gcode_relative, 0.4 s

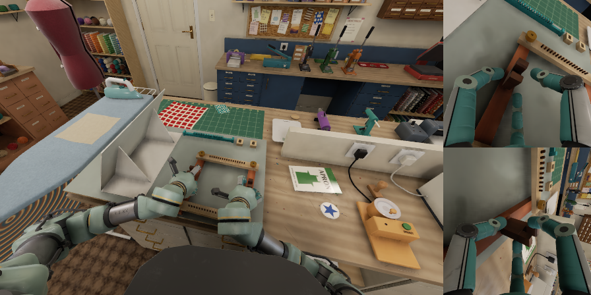R 467 -42 975, 78 -17 -60, 37 -64 67, 40, tips 0 -28 147, 24 13 147, -24 14 147. L 501 176 978, 80 -3 -60, 47 -59 66, 49, tips 0 32 146, 28 -16 147, -28 -16 146. Base. Head 7 44. Camera 107 11 1541, 71 8 -70, 11 -99 0

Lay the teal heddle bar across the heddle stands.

T1 G91 G1 X4.1 Y-56.9 Z39.0 A7.4 B2.2 C3.4 S40.2
T2 G91 G1 X16.9 Y-17.6 Z60.1 A-5.6 B1.7 C-1.8 S48.8
